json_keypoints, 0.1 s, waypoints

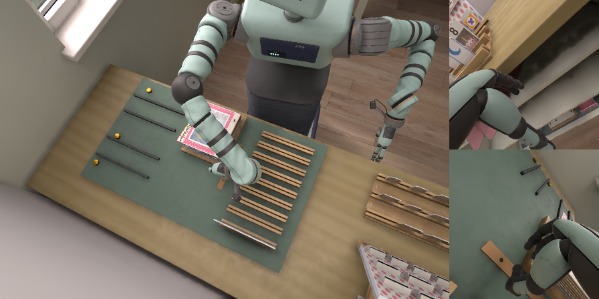R 556 -130 806, -9 1 -100, -17 -99 1, 17, tips 14 19 90, 14 60 91, 5 37 62. L 287 384 720, -1 0 -100, -100 0 1, 81, tips 13 10 103, 18 -89 104, 3 -90 105. Base. Camera 833 64 1832, -33 -19 -92, -27 96 -10
{"right": {"points": [566.4, -131.4, 926.0, 558.7, -112.1, 806.4, 552.5, -148.3, 806.6], "thumb": [13.7, 19.1, 90.2], "index": [14.0, 60.1, 91.3], "middle": [5.2, 36.6, 62.3]}, "left": {"points": [287.6, 384.6, 840.0, 236.7, 384.1, 720.3, 337.3, 384.2, 719.7], "thumb": [12.7, 10.3, 103.3], "index": [17.8, -89.0, 104.3], "middle": [3.4, -89.5, 105.2]}, "base": [0.0, 0.0, 0.000]}

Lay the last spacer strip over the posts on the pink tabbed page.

{"right": {"points": [567.5, -131.1, 897.5, 559.5, -111.9, 777.9, 553.3, -148.1, 778.2], "thumb": [14.5, 19.0, 90.2], "index": [14.0, 60.2, 91.2]}, "left": {"points": [287.3, 383.5, 840.3, 236.8, 383.5, 720.4, 337.4, 383.5, 720.2]}, "base": [-0.1, 0.5, 0.000]}
